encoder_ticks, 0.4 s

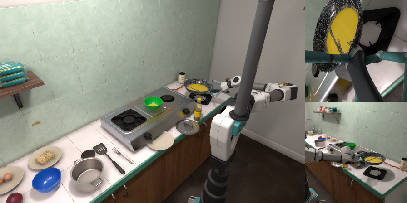R joints 96 118 -111 97 -61 27 -43, 441 -665 135, 78 -1 -62, -62 1 -78, 14, tips 0 -17 164, 6 10 164, -6 10 164. Torso joints 377. Base. Camera -238 836 1040, 57 -63 -54, -75 -67 -1
3137,3386,783,3149,1358,2356,1562,14,0,-17,164,6,10,164,-6,10,164,377,0,0,2048

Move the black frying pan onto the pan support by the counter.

3276,3393,596,3061,1463,2313,1390,0,0,6,149,1,-12,155,0,-11,154,375,0,0,2048
